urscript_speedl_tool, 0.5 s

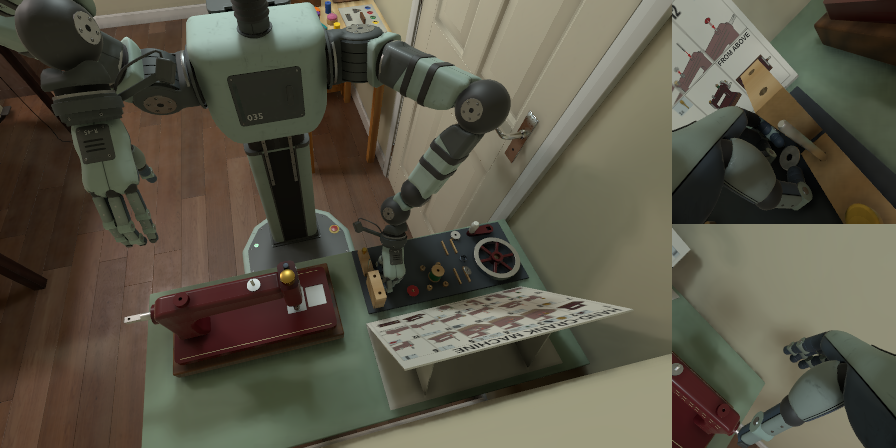R -247 370 262, 0 100 0, 24 0 -97, 81, tips 13 -10 103, 18 89 104, 3 90 105, -11 90 102. L 120 843 356, -17 98 -4, -22 0 98, 16, tips 14 -19 90, 14 -59 91, 6 -37 63, -8 -34 56. Base. Camera 849, 0 85 53, 100 0 0

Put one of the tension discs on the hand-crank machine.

speedl(in_tool([0.000, 0.000, 0.000, 0.00, 0.00, 0.00]), a=5) # right
rq_move(0) # right
set_thumb([0.000, 0.000, 0.000]) # right
set_index([0.000, 0.000, 0.000]) # right
set_middle([0.000, 0.000, 0.000]) # right
set_ring([0.000, 0.000, 0.000]) # right
speedl(in_tool([0.000, 0.000, 0.000, 0.00, 0.00, 0.00]), a=5) # left
rq_move(229) # left
set_thumb([0.000, -0.004, 0.000]) # left
set_index([0.001, 0.011, 0.000]) # left
set_middle([0.000, 0.000, 0.000]) # left
set_ring([0.000, 0.000, 0.000]) # left
set_base([0.000, 0.000, 0.000])
